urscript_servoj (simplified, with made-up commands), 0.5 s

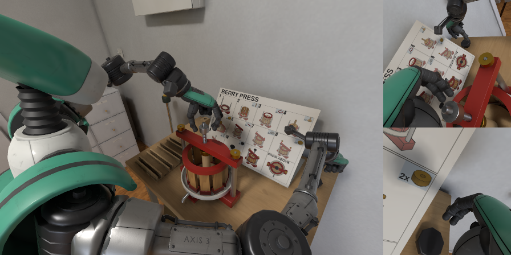R joints 80 48 -63 63 56 -59 27, 708 -387 72, 0 0 -100, 98 -19 0, 60, tips 15 9 124, 24 84 125, 7 84 126, -10 41 66, -22 39 59. L joints 120 18 -82 107 79 -78 59, 440 -109 274, 0 1 -100, -83 55 0, 45, tips 16 -16 124, 24 -76 125, 6 -75 125, -10 -40 62, -21 -40 56. Torso joints 178. Base. Camera 129 -459 580, 50 68 -54, 76 -64 -10
right: servoj([1.3981, 0.8334, -1.0912, 1.1040, 0.9857, -1.0292, 0.4681])
right: rq_move(95)
right: set_thumb([0.015, 0.009, 0.124])
right: set_index([0.024, 0.084, 0.125])
right: set_middle([0.007, 0.084, 0.126])
right: set_ring([-0.010, 0.041, 0.066])
right: set_little([-0.022, 0.039, 0.059])
left: servoj([2.0913, 0.3161, -1.4390, 1.8734, 1.3715, -1.3599, 1.0362])
left: rq_move(137)
left: set_thumb([0.016, -0.016, 0.124])
left: set_index([0.024, -0.076, 0.125])
left: set_middle([0.006, -0.075, 0.125])
left: set_ring([-0.010, -0.040, 0.062])
left: set_little([-0.021, -0.040, 0.056])
set_torso([0.178])
set_base([0.000, 0.000, 0.0000])

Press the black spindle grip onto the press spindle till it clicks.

right: servoj([1.3461, 0.8079, -1.0939, 1.0597, 0.9725, -0.9592, 0.4579])
right: rq_move(116)
right: set_thumb([0.015, 0.016, 0.124])
right: set_index([0.024, 0.079, 0.125])
right: set_middle([0.007, 0.079, 0.126])
right: set_little([-0.021, 0.039, 0.059])
left: rq_move(142)
left: set_thumb([0.015, -0.018, 0.124])
left: set_middle([0.006, -0.076, 0.125])
left: set_ring([-0.010, -0.040, 0.065])
left: set_little([-0.021, -0.040, 0.059])
set_base([0.000, 0.000, 0.0006])
